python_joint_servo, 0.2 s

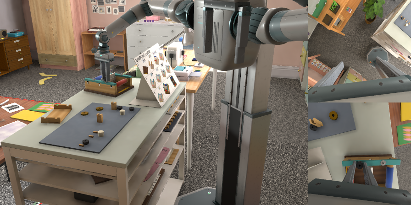R joints 44 94 -73 94 -89 61 -23, 377 -701 107, 1 0 -100, 39 -92 0, 28. L joints 121 76 -83 123 -61 115 -125, 384 418 496, 0 0 -100, 0 -100 0, 128. Torso joints 855. Base. Camera 924 1087 698, -41 -83 -38, -89 45 -2
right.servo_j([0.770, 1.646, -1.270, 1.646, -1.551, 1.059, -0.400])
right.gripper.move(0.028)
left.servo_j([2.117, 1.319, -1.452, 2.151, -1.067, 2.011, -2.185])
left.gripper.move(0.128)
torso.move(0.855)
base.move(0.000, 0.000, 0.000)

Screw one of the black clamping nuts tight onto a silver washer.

right.servo_j([0.764, 1.638, -1.258, 1.634, -1.539, 1.079, 0.288])
right.gripper.move(0.000)
